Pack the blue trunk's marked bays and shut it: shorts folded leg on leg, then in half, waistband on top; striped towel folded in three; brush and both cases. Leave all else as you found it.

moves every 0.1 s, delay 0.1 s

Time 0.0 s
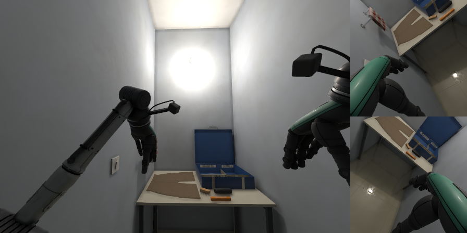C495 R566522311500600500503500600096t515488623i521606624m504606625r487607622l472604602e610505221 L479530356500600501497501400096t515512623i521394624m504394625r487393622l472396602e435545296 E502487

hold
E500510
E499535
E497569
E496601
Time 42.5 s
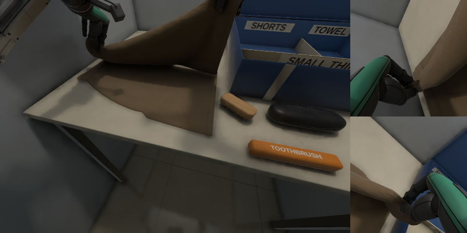C549 R526512345500600501516499599000t517536625i521552626m508550626r488547622l472549609e584488266 L435542368455588511483504402001t515465625i522449626m504448626r487452622l472451609e409536275 E500522

hold
hold
hold
hold
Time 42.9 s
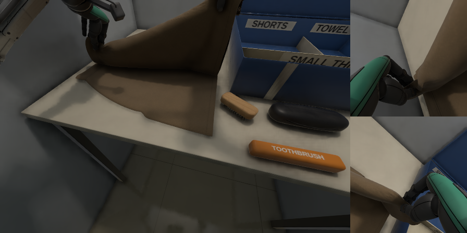C549 R526512345500600500516500599000t517536625i521552626m508550626r488547622l472549609e583487265 L435542368455588511483503402001t515465625i522449626m504448626r487452622l472451609e409535274 E500522

hold
hold
hold
R500499499
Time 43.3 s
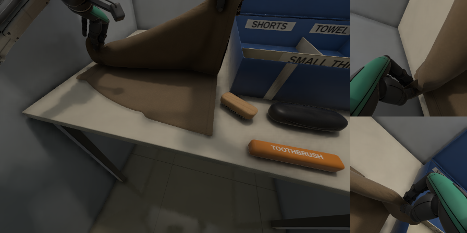C549 R526512345500600500516500599000t517536625i521552626m508550626r488547622l472549609e583487265 L435542368455588511483503402001t515465625i522449626m504448626r487452622l472451609e409535274 E500522

hold
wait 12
R500499500
R499499502 L499499502 B498500499
R498499505 L497500504 B495500498
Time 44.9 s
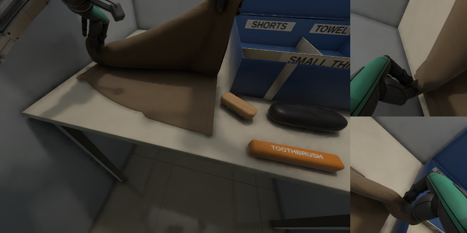C549 R526512345500600500516500599000t517536625i521552626m508550626r488547622l472549609e583487265 L435542368455588511483503402001t515465625i522449626m504448626r487452622l472451609e409535275 E500522

R496499507500499500500 L496499505500499500500 B493500497
R496498508 L495498506 B491500497
R494499511 L494499509 B489500496
R494500513500499500500 L492500510500499500500 B487499495
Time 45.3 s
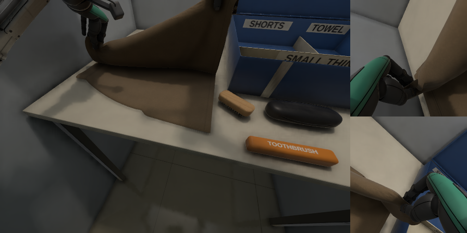C549 R524512348500600500515500599000t517536625i521552626m508550626r488547622l472549609e581488267 L433542370455588510484503401001t515465625i522449626m504448626r487452622l472451609e411535275 E500522

R493499514 L492499511 B485499494
R493498515501499500500 L492498512501499500500 B484500494
R492499516501499500500 L491498512501499500500 B484500494
R491499517 L489499512 B484500494
